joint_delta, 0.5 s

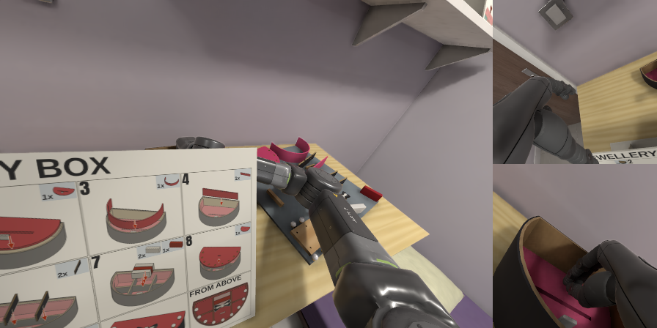R joints 92 47 -69 108 29 -75 67, 676 -212 26, 37 -4 -93, 92 -11 38, 0, tips 15 44 123, 24 50 125, 6 50 125, -10 42 57, -22 41 52. L joints 150 17 -66 69 85 -115 52, 510 84 405, 0 0 -100, -100 0 0, 96, tips 15 12 123, 23 -106 124, 6 -106 125, -10 -40 67, -21 -39 60. Torso joints 95. Base. Head -38 22. Camera 230 -58 388, 57 -58 -59, -59 -78 20

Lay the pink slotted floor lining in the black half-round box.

R535495516498537472475500t500499500i500499500m500500499r499501499l500501498 L502500501500501499501500t500500500i499500500m500500500r500500500l500500500 B500500500
